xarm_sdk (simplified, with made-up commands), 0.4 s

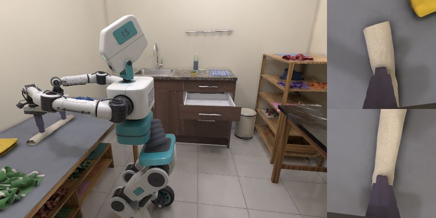R 597 -114 823, 0 0 -100, 100 -3 0, 0. L 603 96 823, 0 0 -100, 100 -4 0, 0. Base. Camera -286 1062 1351, 13 -93 -35, -99 -13 -2
right.set_servo_cartesian([596.9, -113.7, 822.8, -179.8, -0.2, 88.0])
right.set_gripper_position(0)
left.set_servo_cartesian([602.9, 96.4, 823.2, -180.0, 0.2, 88.0])
left.set_gripper_position(0)
base.move(0.0, 0.0, 0.0)

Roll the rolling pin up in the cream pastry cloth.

right.set_servo_cartesian([599.9, -113.5, 821.8, -179.9, -0.1, 88.1])
left.set_servo_cartesian([605.7, 96.6, 823.3, -180.1, 0.1, 87.9])
left.set_gripper_position(2)
